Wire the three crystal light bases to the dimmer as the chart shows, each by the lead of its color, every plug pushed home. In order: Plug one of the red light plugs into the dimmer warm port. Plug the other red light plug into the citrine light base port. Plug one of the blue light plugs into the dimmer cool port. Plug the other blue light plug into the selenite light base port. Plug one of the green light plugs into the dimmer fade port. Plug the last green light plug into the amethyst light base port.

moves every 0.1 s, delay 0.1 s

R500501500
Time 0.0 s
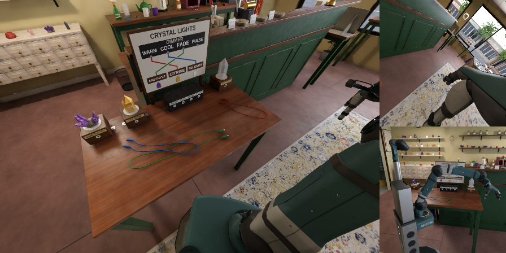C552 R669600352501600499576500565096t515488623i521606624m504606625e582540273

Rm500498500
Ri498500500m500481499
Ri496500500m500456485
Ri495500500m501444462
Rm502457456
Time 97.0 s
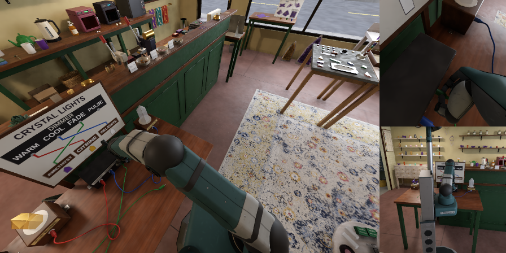C552 R406680324445575464542562566000t517535606i519556608m507545563e489573285

R502500497
R502500498
R502500499
hold
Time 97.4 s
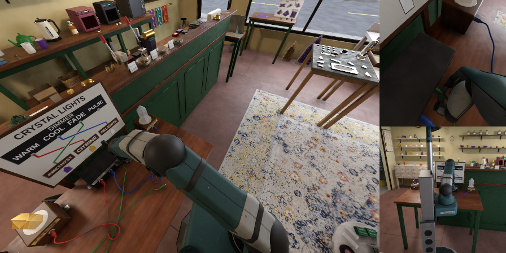C552 R407680324445575464541562566000t519535606i519555608m507545563e489573285

Rt501512494i503486491
R501500499t500504498i501495497
R500501500t500499500i500501500
Rt500496501i499503500
R501500499t500495501i499504499
R505496500t499490500i499512499m500499505
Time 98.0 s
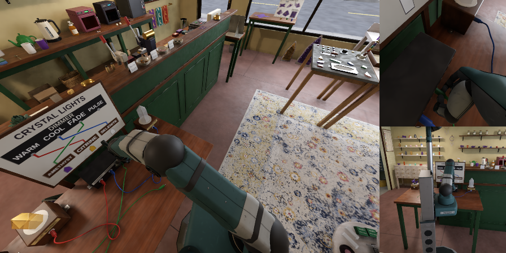C552 R407680324445575464541562566005t519532607i518558609m507545563e489573285

R511492499500501500500t499493499i499512498m500499506
R520488494t499498499i499507499m499500506
R526485487i500501500m499500506
R532483481501498500500i500498501m499500506
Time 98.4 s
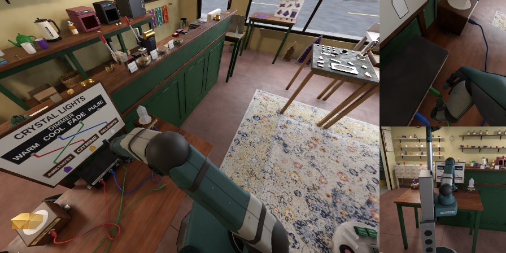C552 R413676322444575465542562566017t518525606i517569607m506544569e494564283

R537483479501496500500
R543485486504490501500
R546488496507483501500
R544492507510479501500
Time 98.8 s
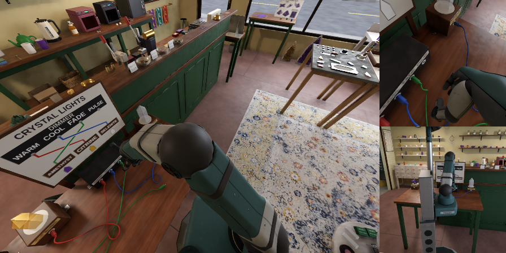C552 R430668315447576462533559573014t518526606i517568608m506544574e507551278

R540495514512477500500
R538497518514477499500
R537498519515477499500
R536497519515477498500
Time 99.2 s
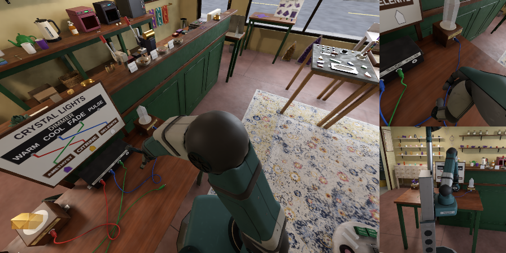C552 R448666321460583462505543590014t518526606i517568608m506544574e517545278

R537497519516478496500
R537498519516479495500
R536498518517479494500
R535498517517480493500
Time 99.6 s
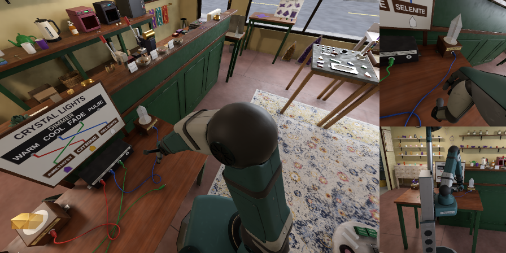C552 R464665330476593473475521595014t518526606i517568608m506544574e525541278

R535498517517481492500
R536498517517481491500
R536499517517482489500
R535499516517482488500
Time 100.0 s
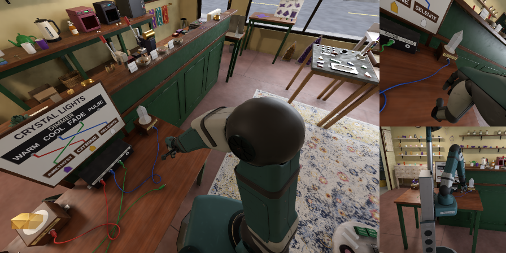C552 R482664339496600498447500585014t518526606i517568608m506544574e531539278

R535499516518483488500
R534499516517484487500
R532500515516485486500
R529501513514488487500
